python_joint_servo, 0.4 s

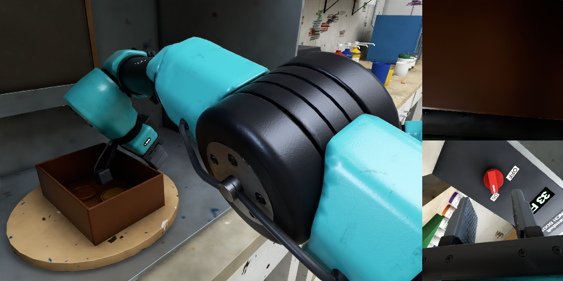R joints 3 23 141 -15 -58 30, 575 -271 102, 95 25 -20, -4 71 71, 46. L joints -10 67 34 17 74 -81, 841 57 61, 4 -60 -80, 100 6 0, 18. Camera 369 362 346, 64 -65 -40, -71 -71 2
right.servo_j([0.051, 0.401, 2.456, -0.254, -1.017, 0.527])
right.gripper.move(0.046)
left.servo_j([-0.175, 1.172, 0.593, 0.296, 1.296, -1.408])
left.gripper.move(0.018)

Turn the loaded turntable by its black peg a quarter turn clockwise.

left.servo_j([-0.174, 1.169, 0.596, 0.297, 1.305, -1.413])
left.gripper.move(0.012)
